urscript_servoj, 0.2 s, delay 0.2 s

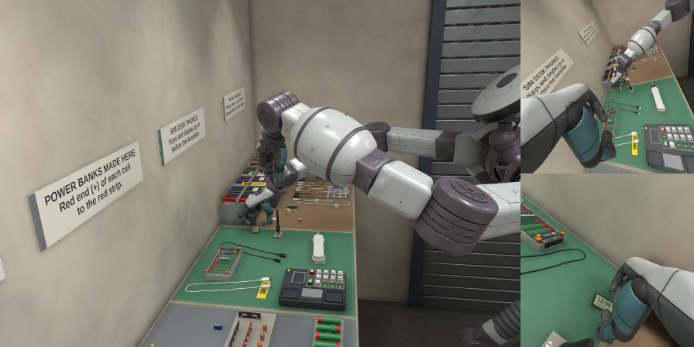R joints 119 38 -104 74 67 -44 43, 966 -219 25, 4 0 -100, 99 12 4, 26, tips 24 26 133, 25 91 135, 9 54 93. L joints 133 50 -81 82 112 -78 -25, 799 248 383, 0 0 -100, -50 87 0, 10, tips 24 -37 133, 26 -80 136, 9 -55 93. Torso joints 413. Base. Camera 599 1330 773, 20 -93 -31, -98 -20 -4
servoj([2.0733, 0.6605, -1.8104, 1.2973, 1.1627, -0.7746, 0.7560]) # right
rq_move(200) # right
set_thumb([0.024, 0.026, 0.133]) # right
set_index([0.025, 0.091, 0.135]) # right
set_middle([0.009, 0.054, 0.093]) # right
servoj([2.3260, 0.8750, -1.4053, 1.4290, 1.9606, -1.3573, -0.4376]) # left
rq_move(233) # left
set_thumb([0.024, -0.037, 0.133]) # left
set_index([0.026, -0.080, 0.136]) # left
set_middle([0.009, -0.055, 0.093]) # left
set_torso([0.413])
set_base([0.000, 0.000, 0.0000])

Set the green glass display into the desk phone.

servoj([2.0557, 0.6561, -1.8027, 1.2783, 1.1796, -0.7448, 0.7154]) # right
rq_move(199) # right
set_index([0.024, 0.090, 0.135]) # right
set_index([0.026, -0.080, 0.135]) # left
set_middle([0.009, -0.054, 0.092]) # left
set_base([0.000, 0.000, 0.0005])
